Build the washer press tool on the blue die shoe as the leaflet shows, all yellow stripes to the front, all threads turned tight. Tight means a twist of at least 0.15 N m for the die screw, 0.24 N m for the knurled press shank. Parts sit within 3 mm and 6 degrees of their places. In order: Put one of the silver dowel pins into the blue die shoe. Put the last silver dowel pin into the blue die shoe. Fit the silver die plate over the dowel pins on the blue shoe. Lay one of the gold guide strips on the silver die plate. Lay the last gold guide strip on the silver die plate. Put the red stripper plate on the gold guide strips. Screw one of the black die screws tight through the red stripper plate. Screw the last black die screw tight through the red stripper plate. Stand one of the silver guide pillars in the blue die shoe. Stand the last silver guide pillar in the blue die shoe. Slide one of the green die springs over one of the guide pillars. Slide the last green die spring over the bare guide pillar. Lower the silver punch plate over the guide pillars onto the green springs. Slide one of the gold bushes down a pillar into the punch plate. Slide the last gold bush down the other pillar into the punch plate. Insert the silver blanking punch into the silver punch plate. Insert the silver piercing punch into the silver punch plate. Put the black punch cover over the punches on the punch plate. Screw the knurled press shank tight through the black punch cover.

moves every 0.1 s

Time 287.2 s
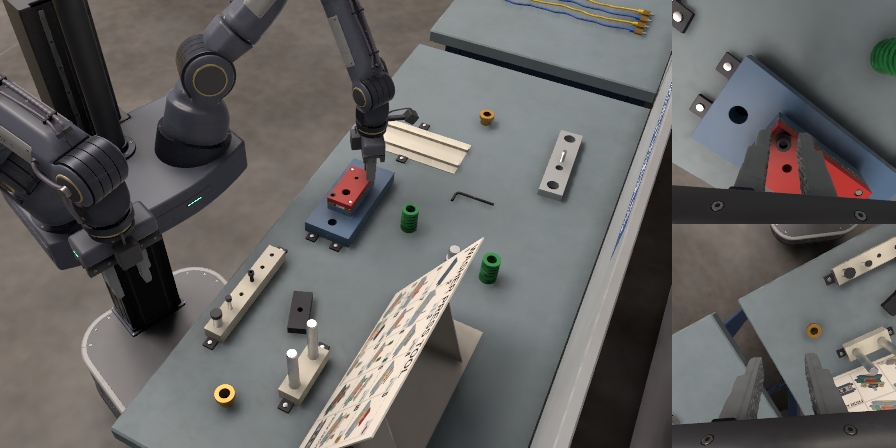C547 R421713410500600500577500564036e357635451 L517779541500600500508500400023e488657577

hold
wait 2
L499499500500476500500
L499499500500453500500
L499499500500446500500
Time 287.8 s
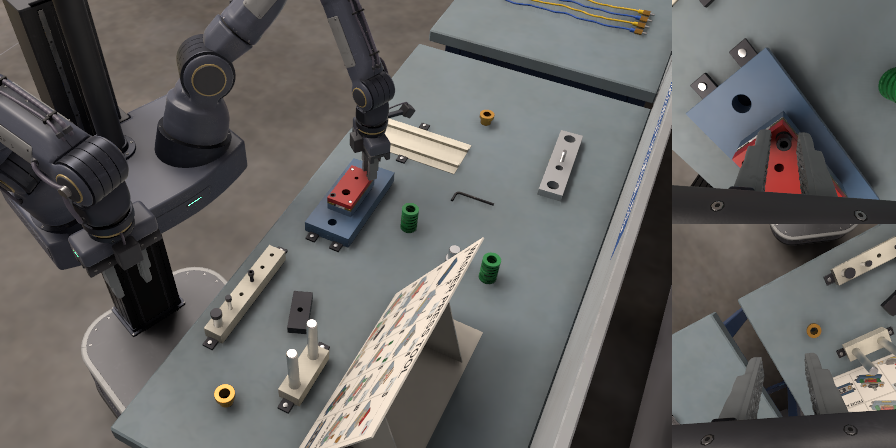C547 R421713410500600500577500564036e357635451 L517779541500600500543500410023e488656575

L499499500500446500500
L499499501500444500500
L499499501500445500500
L499499500500444500500
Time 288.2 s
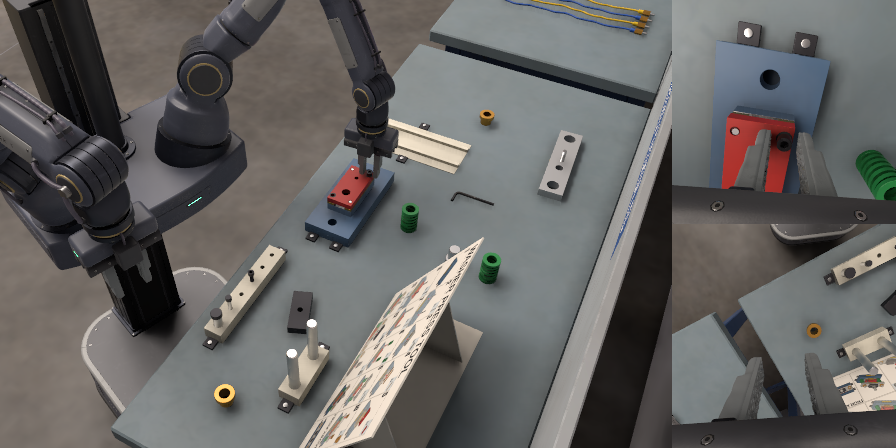C547 R421713410500600500577500564036e357635451 L517779541500600500595500470023e488654569

L499499500500444499500
L499499500500444500500e499497489
L499499500500446500500
L499499501500445500500
